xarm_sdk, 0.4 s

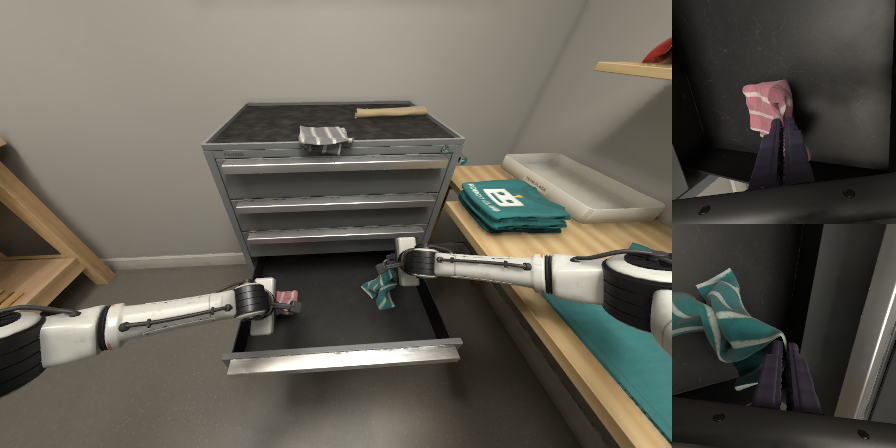R 650 -217 594, 68 2 -73, 73 1 68, 6. L 520 156 537, 43 0 -90, -90 -2 -43, 4. Base. Head -3 40. Camera 155 -4 1175, 77 -4 -64, -5 -100 0
right.set_servo_cartesian([650.3, -217.3, 594.0, 137.2, -0.5, 90.9])
right.set_gripper_position(41)
left.set_servo_cartesian([520.2, 156.4, 536.8, -154.3, -0.2, -89.1])
left.set_gripper_position(24)
base.move(0.0, 0.0, 0.0)
head.move(-3.0, 39.9)

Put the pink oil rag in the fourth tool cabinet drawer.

right.set_servo_cartesian([650.4, -217.5, 593.9, 137.2, -0.5, 90.9])
right.set_gripper_position(29)
left.set_servo_cartesian([501.5, 155.4, 518.7, -157.0, -0.4, -89.1])
left.set_gripper_position(25)
